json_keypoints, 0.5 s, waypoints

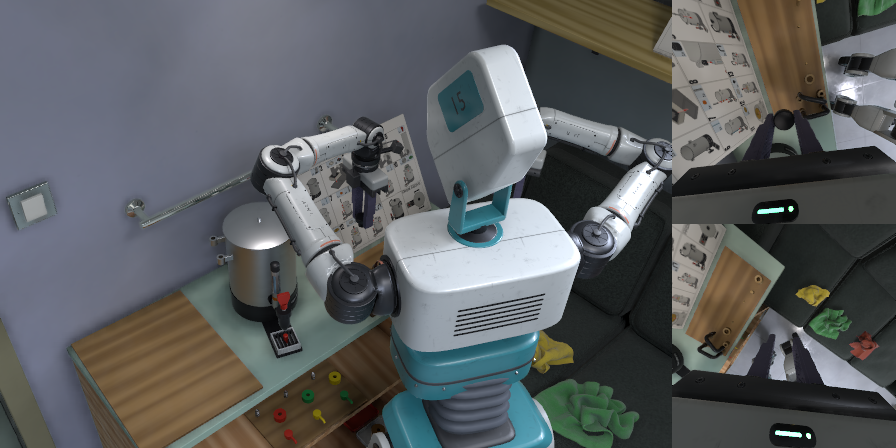R 370 -241 288, 0 0 -100, -61 -79 0, 32. L 505 72 202, 1 0 -100, -95 -31 -1, 36. Base. Camera -824 520 1384, 73 -21 -65, -26 -97 1
{"right": {"points": [369.8, -241.3, 408.3, 385.8, -220.3, 288.4, 353.8, -261.9, 288.3]}, "left": {"points": [503.8, 72.5, 322.0, 478.2, 63.5, 201.8, 531.3, 81.0, 202.2]}, "base": [0.0, 0.0, 0.000]}

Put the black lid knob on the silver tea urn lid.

{"right": {"points": [369.7, -241.1, 408.5, 385.7, -220.1, 288.5, 353.7, -261.7, 288.5]}, "left": {"points": [491.4, 237.3, 417.2, 471.9, 226.6, 297.2, 511.5, 247.3, 297.3]}, "base": [-0.1, 0.0, 0.000]}
